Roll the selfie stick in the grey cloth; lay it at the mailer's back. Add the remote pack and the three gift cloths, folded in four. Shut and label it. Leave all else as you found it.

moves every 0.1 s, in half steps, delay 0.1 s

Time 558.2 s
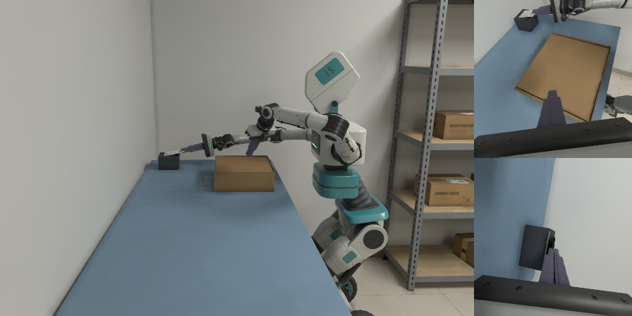C513 R422628823405517475483402496000e558614864 L513610719467581549583500556000e590564636

R502482499
R504478500
R509476501
R518474502501498497500
R527472503501496497500
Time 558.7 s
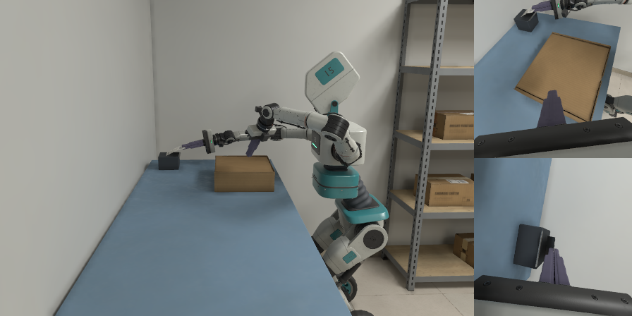C513 R425622823405518475482402495000e559609867 L513610719467581549583500556000e590564636

R532472501501494497500
R536476500499492498500
R542478497501490497500
R548482497501488497500e533454532 Le498500501
R554482497501486497500e538454533
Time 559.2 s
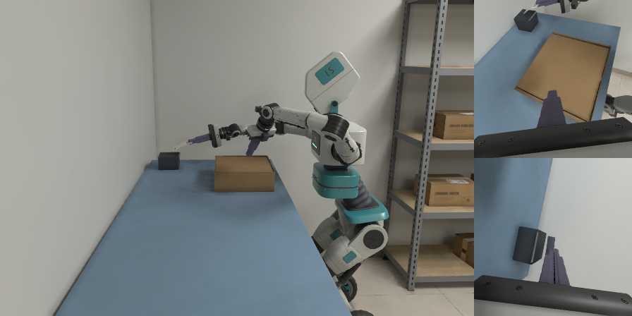C513 R436615823408520467481402493000e567600875 L513610719467581549583500556000e590564636

R557486498500486496500e541460532
R550490497501490497500e534468524
R537494495501492497500e525482516
R519496495e514488508
hold
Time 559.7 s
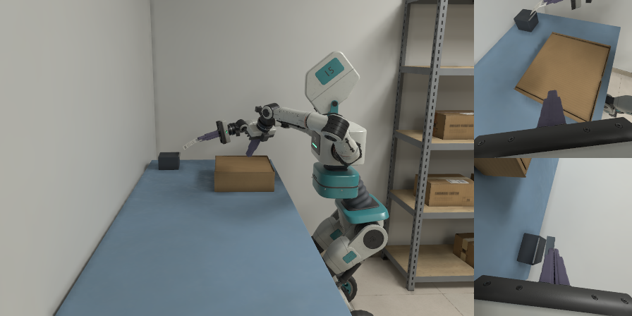C513 R447613822411523460479403491000e575594881 L513610719467581549583500556000e590564636

hold
hold
R512496493500494500500e506496504
R526490484501488497500e512502508
R540486477503480497500e517516513
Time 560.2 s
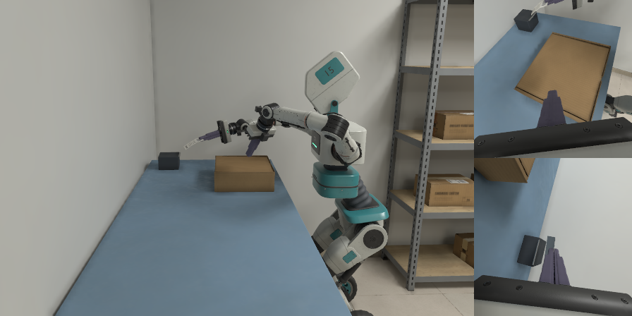C513 R450612821413524456479403489000e576593882 L513610719467581549583500556000e590564636

R550484467504474494500e518530515
R554480461502470495500e515526512
R556484460503470497500
R555488458505470496500
R552488457504470494500
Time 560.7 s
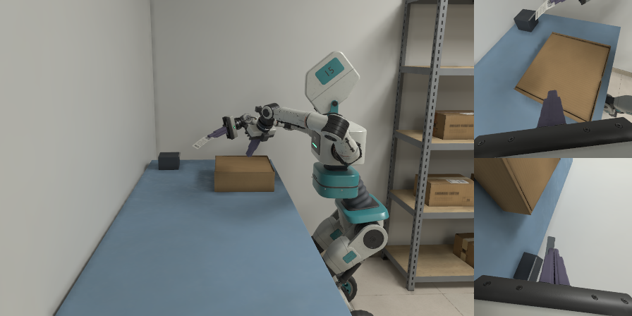C513 R464607811429529436479404480000e580598885 L513610719467581549583500556000e590564636

R550492456503470497500
R549496454504470499500
R548498452503470497500
R548496450503470497500
R548498450504472499500
